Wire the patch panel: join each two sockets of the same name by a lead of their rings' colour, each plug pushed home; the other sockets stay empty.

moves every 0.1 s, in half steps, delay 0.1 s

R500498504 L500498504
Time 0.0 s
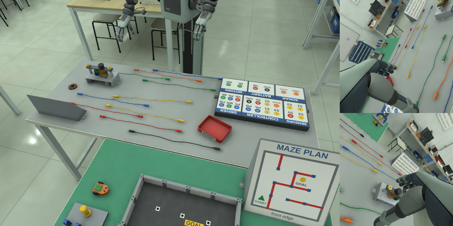C547 R429665560500600500438500421081t513490603i518589604m503590605r489590602e434597644 L534656540501600500562500579080t513510603i518411604m503411605r489410602e522580607

Lm500501500
Li498500500m500516499r500509501
Li496500500m500537488r500536496
Li496500500m501547468r502554473
Li497500500m502535463r502544457
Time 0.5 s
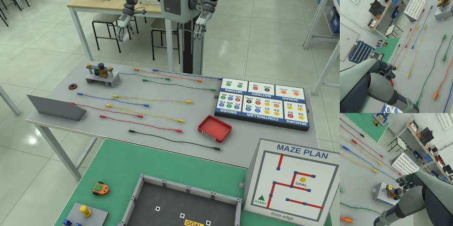C547 R429665560500600500438500421081t513490603i518589604m503590605r489590602e434597644 L534656540501600500562500579073t513510603i515411604m503438599r489434602e522580607

Lr502521462
hold
Lm500501494
Lm500500496r500499496
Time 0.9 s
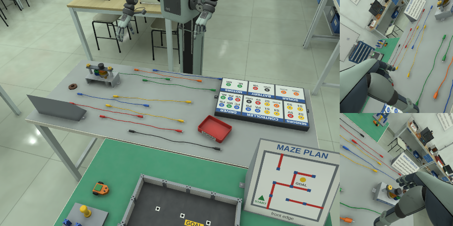C547 R429665560500600500438500421081t513490603i518589604m503590605r489590602e434597644 L534656540501600500562500579060t513511603i513411604m505463566r491467559e522580607

Rm500499500 Lm500500497
Ri498500500m500484499r500491501
Ri496500500m500463488r500464495 Lr500500499
Ri496500500m501453468r502446473
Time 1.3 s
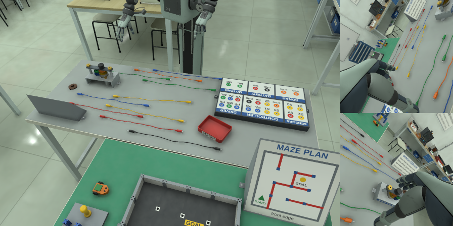C547 R429665560500600500438500421081t513490603i517589604m503580605r489584603e434597644 L534656540501600500562500579061t513511603i513411604m505463563r491466556e522580607

Ri497500500m502464463r502457456
Rm501484473r502480460
Rm501496488
Rm500499495
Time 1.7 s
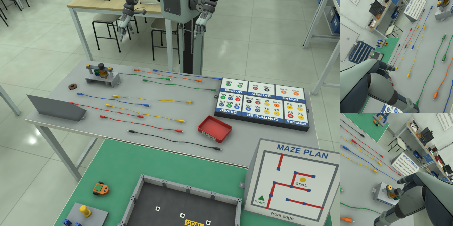C547 R429665560500600500438500421061t513489603i513589604m505537566r491533558e434597644 L534656540501600500562500579061t513511603i513411604m505463563r491466556e522580607

Rm500500496r500500498
R500504502m500500497 L500504502
R500518502e500520498 L500518502e498520496
R500536502e500538498 L500536502e498538498
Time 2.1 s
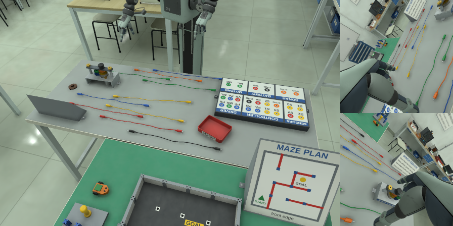C547 R429665560500600500438500421061t513489603i513589604m505537563r491533556e434597644 L534657540501600500561500579061t513511603i513411604m505463563r491466556e522580607

R500550502e498550498 L498548502e498548498
R500550502e498550496 L498548502e498546496
R500546504e498546498 L500546504e498544496
R500540504e498544498 L502542504e500544498
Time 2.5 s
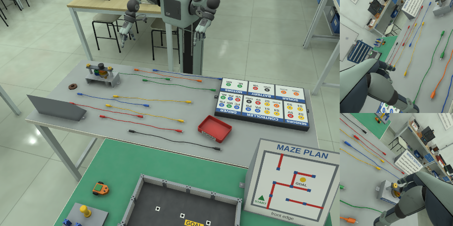C547 R429676560500600500438500421061t513489603i513589604m505537563r491533556e434606643 L534667539501600500562500579061t513511603i513411604m505463563r491466556e522588606

R498534504e500542500 L500534504e500542502
R498522504e502534502 L500520504e498536506
hold
hold
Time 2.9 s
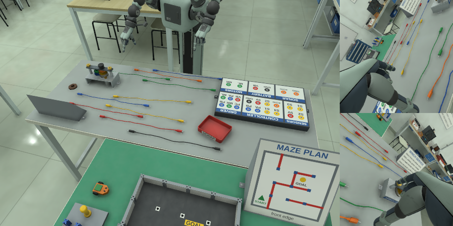C547 R429682560500600500438500421061t513489603i513589604m505537563r491533556e434614644 L534674540501600500562499579061t513511603i513411604m505463563r491466556e522597607

hold
hold
R500500502
hold
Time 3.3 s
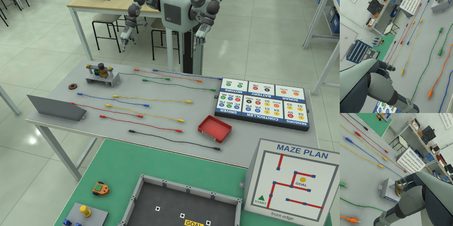C547 R429682560500600500438500421061t513489603i513589604m505537563r491533556e434614644 L534673540501600500562500579061t513511603i513411604m505463563r491466556e522597607

L500504500500500498500
L498510494500502494500e498502492
L495516486502502492500e500502488
R500500502 L495522480504504488500e499504484
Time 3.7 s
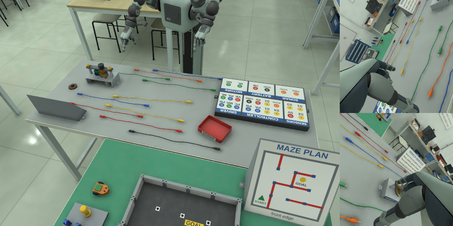C547 R429682560500600500438500421061t513489603i513589604m505537563r491533556e434614644 L534675538503600500562498578061t513511603i513411604m505463563r491466556e522597606

L493530474503504484500e495508478
L489534466501506482500e493510476
L482538461499508480500e495512472
L476542457499510478500e495514470
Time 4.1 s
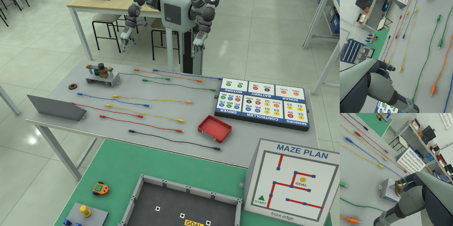C547 R429682560500600500438500421061t513489603i513589604m505537563r491533556e434614644 L532682532515599502564489576061t513511603i513411604m505463563r491466556e521598603

L466544453497510476500e493516468
L454544450493512478500e493518466
L442542448491512480500e493518466
L430540449489512482500e493522464
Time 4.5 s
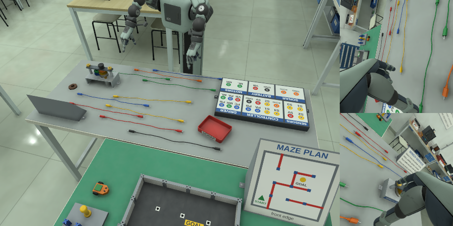C547 R429682560500600500438500421061t513489603i513589604m505537563r491533556e434614644 L523692520532595496568480570061t513511603i513411604m505463563r491466556e520602595

L418536449485512485500e491522464
L408530454484512489500e491524464
L396524460482510493500e493524464
L391516468480508497500e493526466
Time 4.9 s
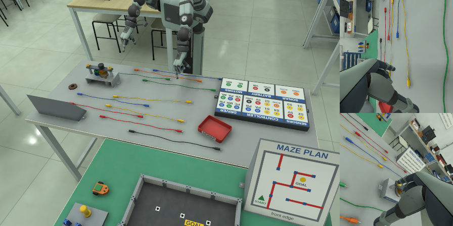C547 R429682560500600500438500421061t513489603i513589604m505537563r491533556e434614644 L507699510538591485572481567061t513511603i513411604m505463563r491466556e519606589

L387506477480506501500e495526466
L389496487482506503500e495528466
L394488492484504507500e497530466
L402484498488500508500e497530466
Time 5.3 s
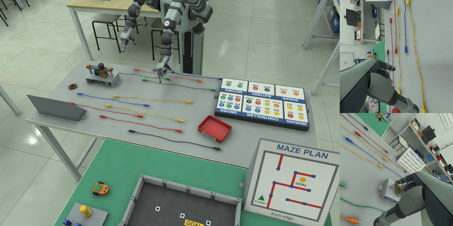C547 R429682560500600500438500421061t513489603i513589604m505537563r491533556e434614644 L483700505537589472575490566061t513511603i513411604m505463563r491466556e518611583

L414478502490498508500e499530466
L426474503492496510500e501530468
L442472504496494510500e503530470
L456472506500492508500e503530472
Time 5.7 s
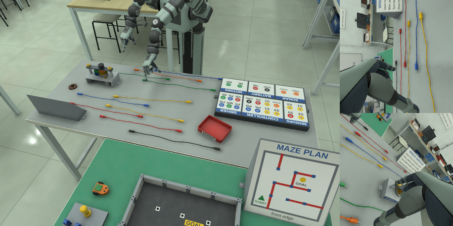C547 R429682560500600500438500421061t513489603i513589604m505537563r491533556e434614644 L464695505530590468573500568061t513511603i513411604m505463563r491466556e518617575

L470472507502492508500e501526476
L480476507504490508500e501524478
L488478504504490506500e501524480
L494482504504490506500e501522484
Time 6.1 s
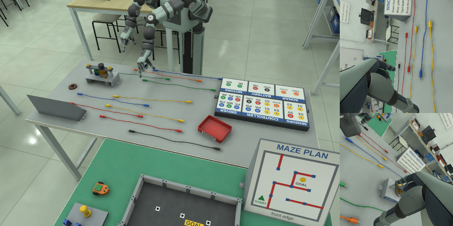C547 R429682560500600500438500421061t513489603i513589604m505537563r491533556e434614644 L459691506528592472569501573061t513511603i513411604m505463563r491466556e519621571

L498484504506492504500e500518488
L502488504506492504500e500514490
L502492504e498510492
L502496504502496502500e498508496
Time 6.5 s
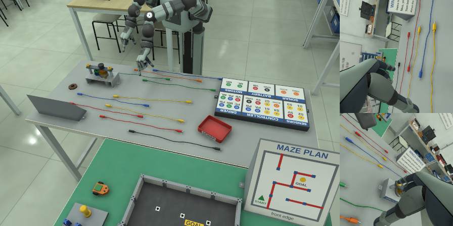C547 R429682560500600500438500421061t513489603i513589604m505537563r491533556e434614644 L459688507527594478564500577061t513511603i513411604m505463563r491466556e520624568

Le496506498
L500498504500500500500
hold
hold
hold
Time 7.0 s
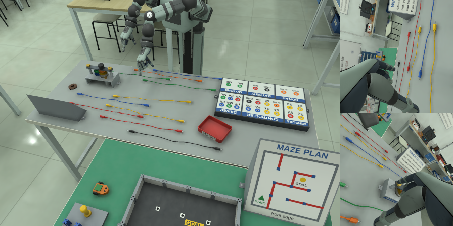C547 R429682560500600500438500421061t513489603i513589604m505537563r491533556e434614644 L459688507526594479563500577061t513511603i513411604m505463563r491466556e520624568

hold
L502496504
hold
hold
L500498504
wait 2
R476498511502500504500t500503501i500498501 Lt500497501i500502501
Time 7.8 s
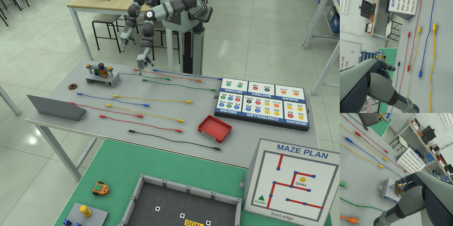C547 R429682560500600500438500421061t513489603i513589604m505537563r491533556e434614644 L459688507526594479563500577061t513511603i513411604m505463563r491466556e520624568

R447498518504500508500t500506501i500495501 Lt500494501i500505501
R419498525508500512500t500508500i500491499 Lt500492500i500509499
R405500530511500514500t500510495i500490494 Lt500490495i500510494
R397498534511500514500t500511490i500490489 Lt500489490i500510489
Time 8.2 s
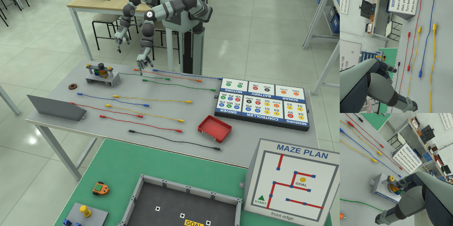C547 R414682564493600506438500422046t513499603i513578604m505537563r491533556e431614647 L459687507526594478563500577046t513501603i513422604m505463563r491466556e520624568

R397500534511500516500t500510487i500492487 L500498502t500490487i500508487
R397506532511500516500t500510491i500491492 Lt500490491i500509492
R399514532511500516500t500510495i500491496 Lt500490495i500509496
R399520532511500516500t501511498i501490499 Lt501489498i501510499
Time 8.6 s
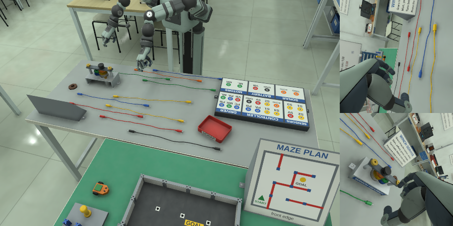C547 R395683571484598513438500421029t513510592i513568592m505537563r491533556e427614649 L459687507526594478563500577029t513490592i513432592m505463563r491466556e520624568

R405522530511500516500t501506499i501495500 Lt501494499i501505500
R421518525509500514500i501495500 Li501505500
R445514520506500510500e482522493
R470506511i500498500 L502498502i500502500
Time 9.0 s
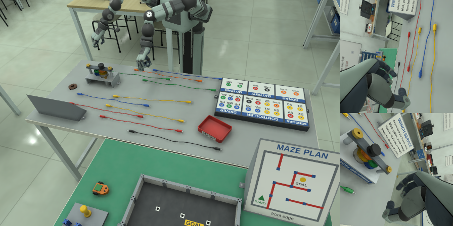C547 R376687577474595520438500421018t514518591i514560592m505537563r491533556e422617649 L459687507527594478563500577017t514482591i514440592m505463563r491466556e520624568

Rt500501500 Lt500499500
Rt500499500i500499500 Lt500501500i500501500
Rt500503499i501495498m500500499r500500499 Lt500497499i501505498m500500499r500500499
Rt500501500i499500500m501500500 Lt500499500i499500500
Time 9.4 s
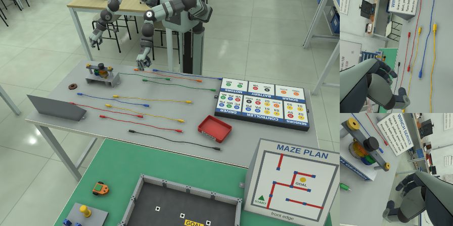C547 R374688578473594521438500421016t514518591i514558591m505536562r491533556e421619650 L459687507526594478563500577016t514482591i514442591m505463563r491466556e520624568

Rt500503500i500499500m501500500 Lt500497500i500501500
R502496504t500501500i499502501m500500501 Lt500499500i499498501
R504496504 Lr500500501
Rm499500500 Lm500500501
Ri500501500 Li500499500
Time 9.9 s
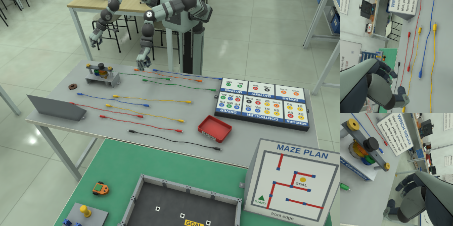C547 R374687578473594521438500421014t514521590i514558592m505536563r491533555e421619650 L459687507527594478563500577014t514479590i514442592m505463562r491467555e520624568

hold
hold
B502500502
B509501509
B518502519
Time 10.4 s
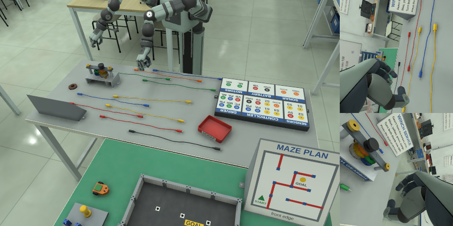C547 R375687576473594520439499421014t514521590i514558592m505536562r491533555e420619648 L460687506527594478563500578014t514479590i514442592m505463563r491466556e520624567

B528503529
B536503538
B542504545
B546505549
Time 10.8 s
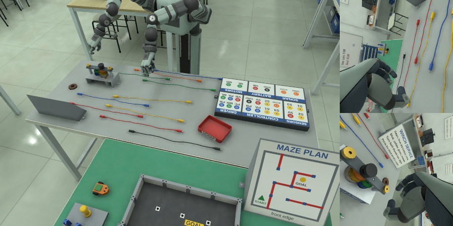C547 R377688553472594518446500416014t514521590i514558592m505536562r491533555e417619633 L468688491529594481556500583014t514479590i514442592m505463563r491466556e522625559

B549506552
B550506553
B548506551
B544505547
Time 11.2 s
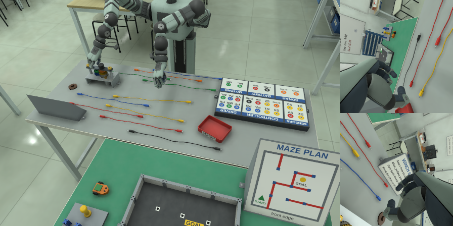C547 R386687516469594513459500409014t514521590i514558592m505536562r491533555e413619601 L485687468531594486543500590014t514479590i514442592m505463563r491466556e529624544

B539505542
B532504534
B524502525
B515501515
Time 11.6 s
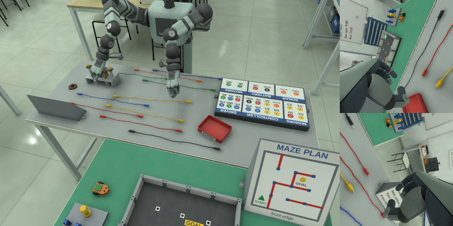C547 R398687486468594510471500404014t514521590i514558592m505536562r491533555e415618571 L502688451532594490531500595014t514479590i514442592m505463563r491466556e537624531

hold
hold
hold
hold
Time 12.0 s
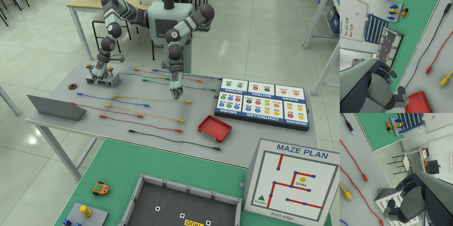C547 R399687485468594509472500404014t514521590i514558592m505536562r491533555e415618569 L503687450533594490530500595014t514479590i514442592m505463563r491466556e538624530

hold
hold
hold
hold
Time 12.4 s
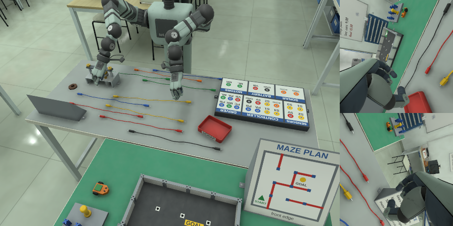C547 R398688484468594510472500404014t514521590i514558592m505536562r491533555e415619569 L503688450533594490530500595014t514479590i514442592m505463563r491466556e537624529

R502512506502500508500 L498514506498500492500
R504532508505502518500 L494534506493500482500
R506556506507504528500 L492558506491500472500
R504570502509504534500 L496574504491500466500
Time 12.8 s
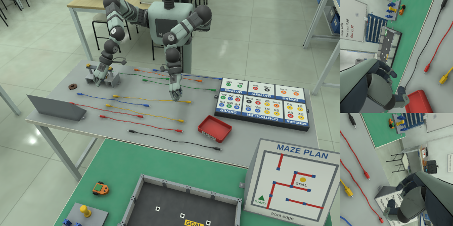C547 R399692485460591512471500404014t514521590i514558592m505536562r491533555e417620567 L503692451540591487530500595014t514479590i514442592m505463563r491466556e535625529

R504580502511504536500 L498582504491500464500
R504580502509504536500 L498584502489500466500
R504580504507502530500 L498584504489500472500
R502578504507500522500 L498582504493500478500
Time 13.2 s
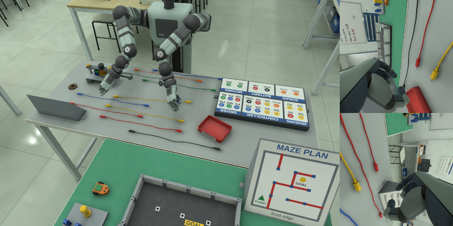C547 R399708485439577520468500405014t514521590i514558592m505536562r491533555e429631556 L503709450561577481530500595014t514479590i514442592m505463563r491466556e521635527

R502566504 L500568504
R500548502500500504500 L500548502498500496500
R500524504 L502524504
R502508504
